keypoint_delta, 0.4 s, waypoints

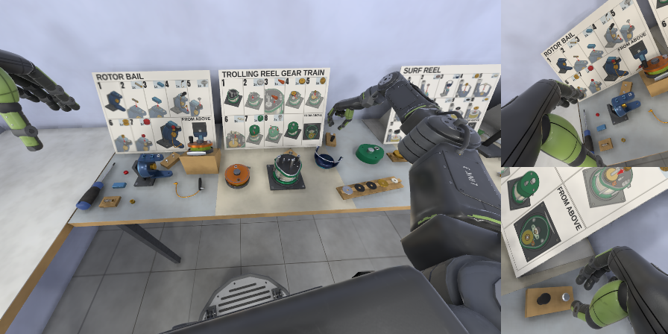R 370 427 612, 0 100 0, -67 0 75, 22, tips 15 28 124, 24 65 125, 6 66 125, -10 40 66, -21 39 60. L -341 166 249, 0 100 0, 22 0 -98, 96, tips 15 12 123, 21 -106 124, 4 -106 125, -13 -107 122, -28 -104 102. Base. Camera 495, 0 76 66, 100 0 0

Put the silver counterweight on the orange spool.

R498542497498501503504501496t500500500i500500500m500500501r500500500l500500500 L500500500 B500500500
